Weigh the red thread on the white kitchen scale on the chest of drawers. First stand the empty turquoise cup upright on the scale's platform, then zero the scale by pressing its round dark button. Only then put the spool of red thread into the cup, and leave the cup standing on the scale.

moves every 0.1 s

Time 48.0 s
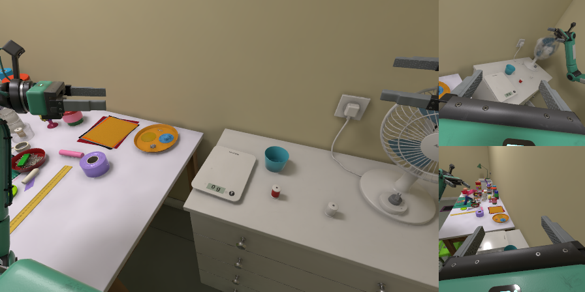C543 R591557363421515559556478580110e635611261 L437573367590524536541475412110e383632290

R500499499 L500499499
L501499499
L503501501499500500500
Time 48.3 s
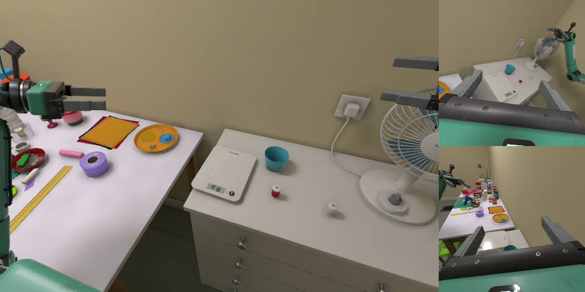C543 R591556364421515559556478580110e635611262 L437573368590524536541475412110e383632290

L508504506498499500500
L513508511497499500500e505501507
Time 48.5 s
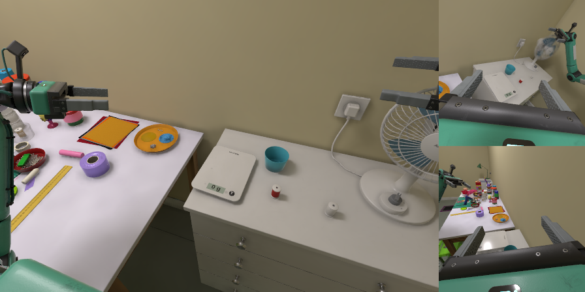C543 R591556364421515559556478580110e635611262 L438573368590524536541474413110e383632290

L519511514496499500500e508502510
L525514518495498501500e510501512
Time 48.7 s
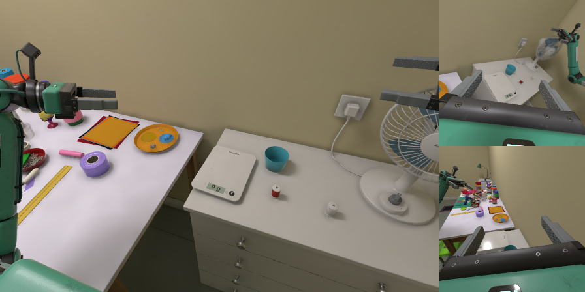C543 R591556364421515559556478580110e635611262 L442576372590525535542471414110e385632292

L531518521494498502500e511501514
L536521523494497502500e512501516
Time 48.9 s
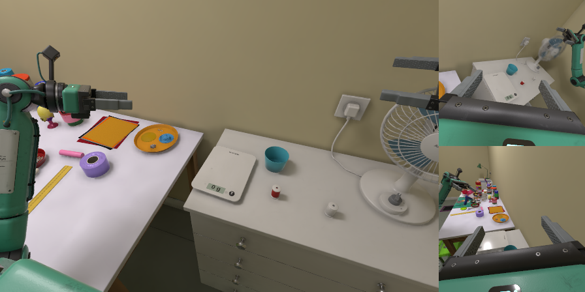C543 R591557363421515559556478580110e635611261 L448580377589528535543468416110e387632295

L542524524493497503500e514501517
L547526523494497504500e515500519
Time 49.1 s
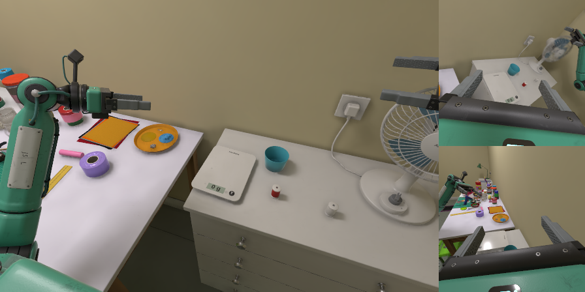C543 R591556363421515559556478580110e635611261 L457585382588531536546465418110e390632298

L552529522494497505500e517499520
L555531520495497505500e518499521
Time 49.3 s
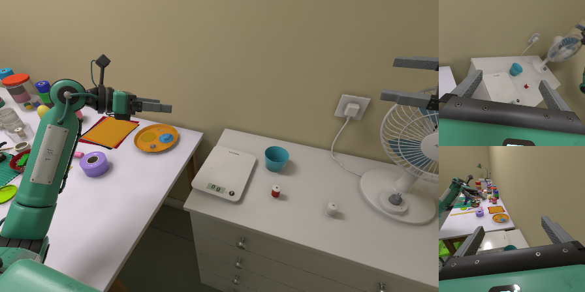C543 R591557363421515559556478580110e635611261 L468592387586536536549463421110e393632302

L558531517496498506500e519497522
L560533513498498507500e520496523
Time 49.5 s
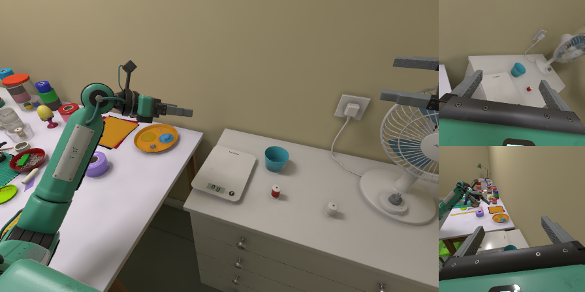C543 R591557363421515559556478580110e635611261 L477597390585539536551462423110e397632307

L561533509500498508500e520495522
R500499498 L560533505501499509500e520494522
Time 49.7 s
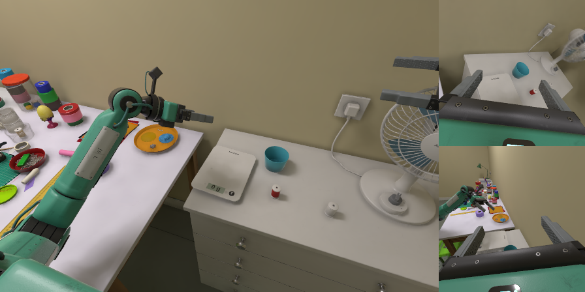C543 R591556363421515559556478580110e635611261 L493606394581546537554465424110e401631311

L558531502503499509500e520492522
L555530498504500508500e519492521
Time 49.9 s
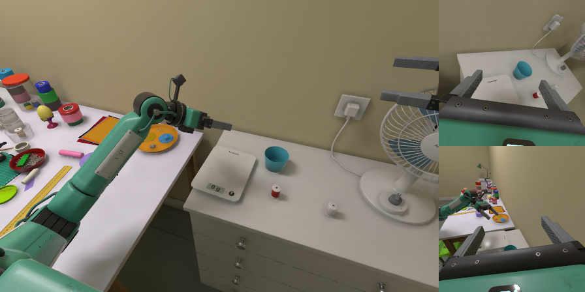C543 R591557363421515559556478580110e635611261 L505613394578551538557470423110e405629316

L551529495505501508500e518491520
L546527493506501508500e518491519
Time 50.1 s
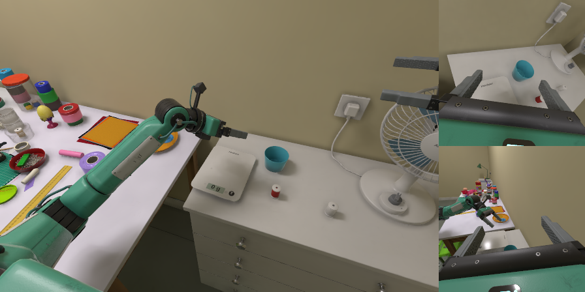C543 R591556363421515559556478580110e635611261 L516619394575554539558476422110e408627320

L542524492507502507500e517491517
L537522490507503507500e515491515
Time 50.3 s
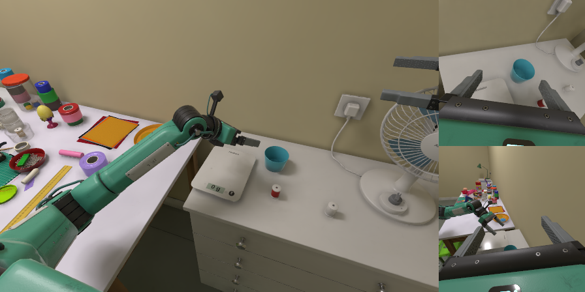C543 R591556363421515559556478580110e635611261 L526624392572556541558483420110e412625323

L531520490507503506500e513491513
L526518491507503505500e511492511
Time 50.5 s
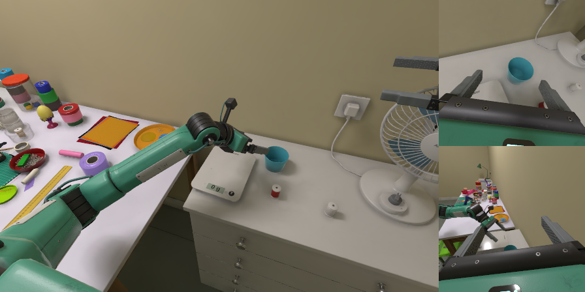C543 R591557363421515559556478580110e635611261 L533629390570557542557490418110e414623326

L520515492506502504500e510493510
L516512492504502503500e508494508
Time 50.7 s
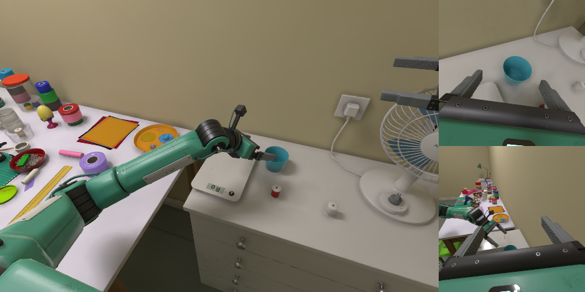C543 R591557363421515559556478580110e635611261 L537633389569558544556496417110e416622328

L511508494503502502500e506495506
L506505496502501502500e505497504
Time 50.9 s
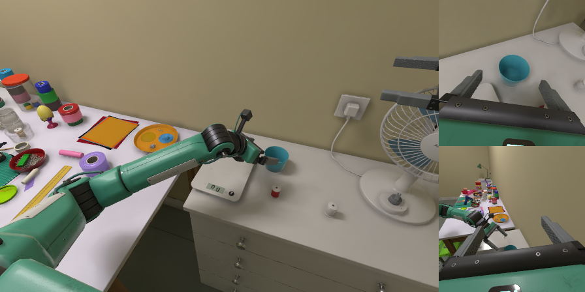C543 R591557363421515559556478580110e635611261 L540635388569558544555498416110e417621329

L502502498e503499502
hold
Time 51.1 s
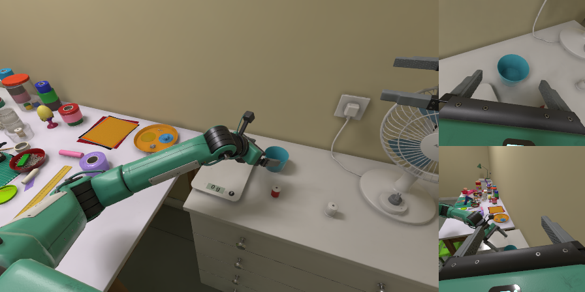C543 R591557363421515559556478580110e635611261 L541635387568558544555500416110e418621330

L500499499
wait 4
L499498498
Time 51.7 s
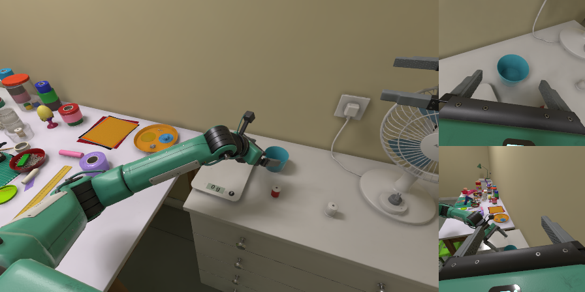C543 R591557363421515559556478580110e635611261 L541635387568558544555500416110e418621330

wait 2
L499499499
hold
L500500500
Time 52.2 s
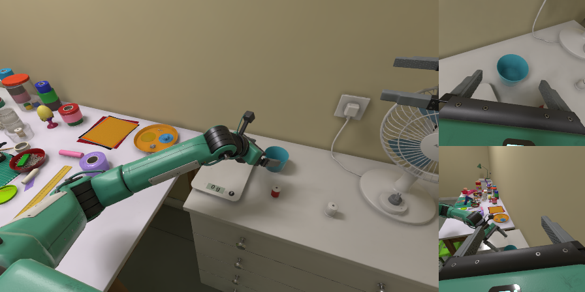C543 R591557363421515559556478580110e635611261 L541635387568558544555500416110e418621330

L505504502501501500500
L512509506
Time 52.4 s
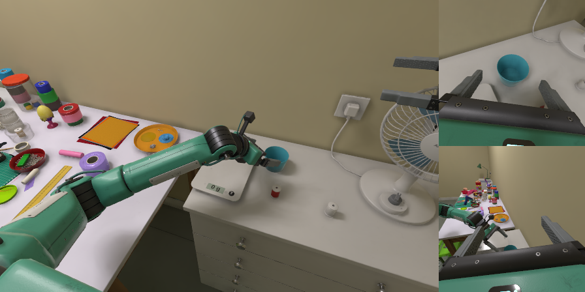C543 R591557363421515559556478580110e635611261 L541635387568558544555500416110e419621330

L522516512
L529522517500500499497
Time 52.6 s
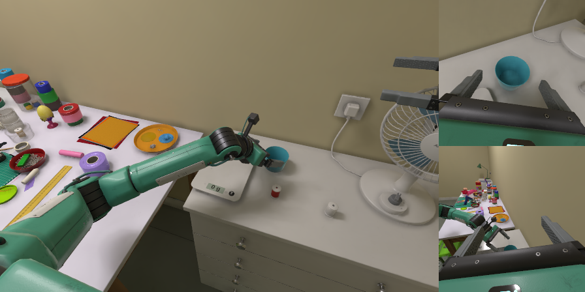C543 R591556363421515559556478580110e635611261 L546639390569558544554500416110e423622331

L529522516
L523518513501500500497
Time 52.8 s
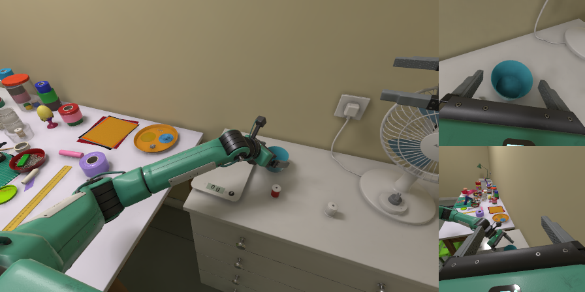C543 R591557363421515559556478580110e635611261 L552645394569558544554500416107e430623331

L516512509
L509507505500500500497
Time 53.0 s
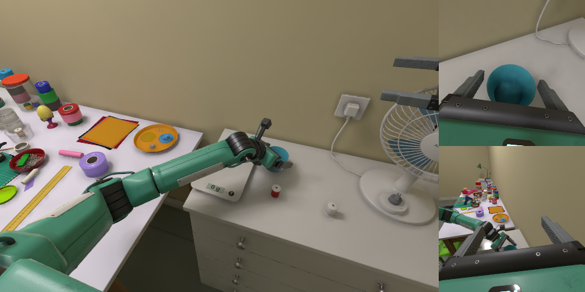C543 R591557363421515559556478580110e635611261 L556648396569558544553501415104e434624331

L504502502
L500500500500499500497
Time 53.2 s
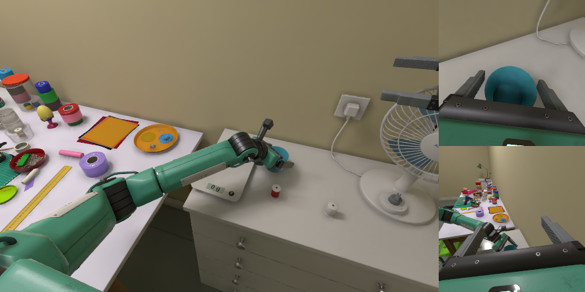C543 R591557363421515559556478580110e635611261 L558649397569558544553500415101e436624332

hold
L499499499500500500497
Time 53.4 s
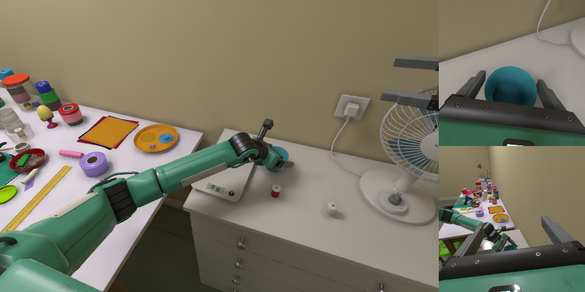C543 R591557363421515559556478580110e635611261 L558649397569558544554500416098e436624331

hold
L499499500500500500497
